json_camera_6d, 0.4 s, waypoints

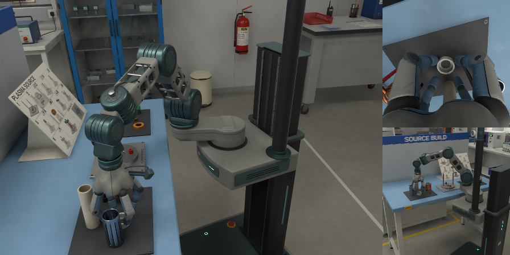R -200 234 886, 3 88 47, -78 32 -54, 57, tips 0 -38 157, 38 0 157, 0 38 157, -38 0 157. Base. Camera 1552, -3 -88 -47
{"arm": {"position": [-0.200, 0.234, 0.886], "rotation": [0.622, 0.355, -0.698, -0.782, 0.315, -0.537], "gripper": 0.057, "thumb": [0.000, -0.038, 0.157], "index": [0.038, 0.000, 0.157], "middle": [0.000, 0.038, 0.157], "ring": [-0.038, 0.000, 0.157]}, "base": [0.000, 0.000, 0.000]}

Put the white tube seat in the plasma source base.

{"arm": {"position": [-0.199, 0.253, 0.897], "rotation": [0.622, 0.355, -0.698, -0.782, 0.315, -0.537], "gripper": 0.057, "thumb": [0.000, -0.038, 0.157], "index": [0.038, 0.000, 0.157], "middle": [0.000, 0.038, 0.157], "ring": [-0.038, 0.000, 0.157]}, "base": [0.000, 0.000, 0.000]}
